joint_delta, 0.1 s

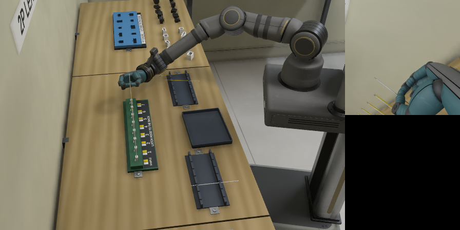R joints 21 82 43 59 68 59 -37, 623 213 921, -28 95 15, 96 29 -5, 0, tips 15 34 90, 16 42 91, 5 37 56. Torso joints 502. Base. Camera 323 1222 1647, 12 -77 -63, -99 -16 0

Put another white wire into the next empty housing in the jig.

R497509498491498503499501t500503498i500497499m500500500 B500500500
